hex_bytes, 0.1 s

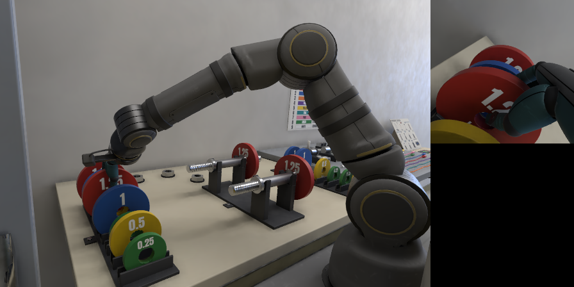R -236 216 561, -13 98 18, -56 -22 80, 6, tips 13 30 104, 21 49 105, 3 49 105. Base. Camera 301, 1 18 98, 100 -4 0

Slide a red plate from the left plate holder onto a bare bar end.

7FF80C7E07E47FD7FFFFF800800800800800800800800800800800800
